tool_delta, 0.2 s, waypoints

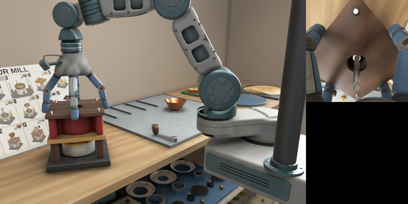R -233 227 811, 0 100 0, -22 0 97, 156, tips 0 -87 158, 87 0 158, 0 88 158, -88 0 158. Base. Camera 397, 0 26 97, 100 0 0

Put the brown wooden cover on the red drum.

R499500504500500500485t500514503i480501504m499477505r522501505 B500500500
